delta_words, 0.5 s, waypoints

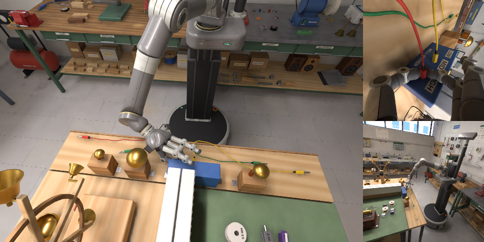R -13 702 314, 71 50 -49, 53 -84 -10, 12, tips 0 -19 157, 30 97 176, 0 16 160, -30 95 176. Base. Camera 760, -1 80 60, 100 1 0

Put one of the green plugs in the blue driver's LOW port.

R right 11 up 32 away 63 tipnear 1 tipleft 3 open 13t500493501i500525483m500507500r500527483
